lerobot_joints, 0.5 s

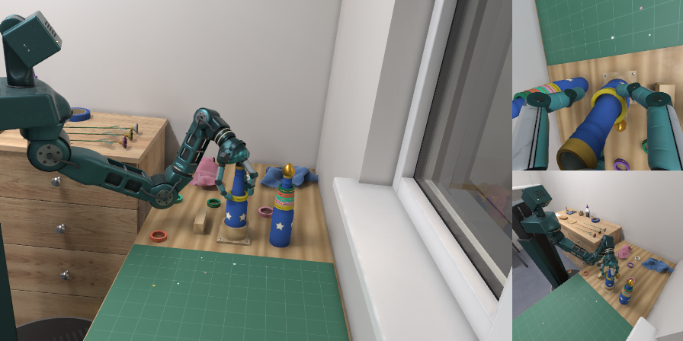R joints 11 56 101 -56 -103 -159, 554 -238 160, 12 -40 -91, -25 87 -42, 58, tips 0 -31 150, 35 20 152, -35 20 152. Torso joints 383. Base. Camera -141 -1241 759, 54 74 -40, 82 -56 9
{"j1.pos": 11.1, "j2.pos": 55.8, "j3.pos": 100.8, "j4.pos": -55.7, "j5.pos": -103.4, "j6.pos": -158.6, "grip.pos": 39, "thumb_x.pos": 0.0, "thumb_y.pos": -31.2, "thumb_z.pos": 150.1, "index_x.pos": 34.8, "index_y.pos": 20.1, "index_z.pos": 151.8, "middle_x.pos": -34.8, "middle_y.pos": 20.1, "middle_z.pos": 151.8, "t1.pos": 382.6, "forward.pos": 0.0, "left.pos": 0.0, "turn_left.pos": 0.0}

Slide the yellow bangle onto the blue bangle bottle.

{"j1.pos": 11.1, "j2.pos": 55.7, "j3.pos": 100.7, "j4.pos": -55.6, "j5.pos": -103.3, "j6.pos": -158.4, "grip.pos": 46, "thumb_x.pos": 0.0, "thumb_y.pos": -45.6, "thumb_z.pos": 152.3, "index_x.pos": 38.8, "index_y.pos": 23.1, "index_z.pos": 151.8, "middle_x.pos": -38.8, "middle_y.pos": 23.1, "middle_z.pos": 151.8, "t1.pos": 382.5, "forward.pos": 0.3, "left.pos": 0.0, "turn_left.pos": 0.0}
